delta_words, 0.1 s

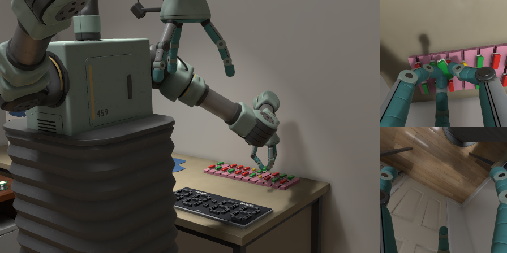R -9 83 913, 0 100 0, 61 0 79, 142, tips 0 -82 147, 71 41 147, -71 41 147. L 263 516 1682, 0 100 0, -95 0 32, 5, tips 0 15 145, 5 -7 143, -5 -7 144. Base. Camera 590, -1 21 98, 100 3 0

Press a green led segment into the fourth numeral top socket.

R right 0 tipaway 0 L left 24 near 77 ccw 21 open 41t500464472i465525458m535525456 B500500500
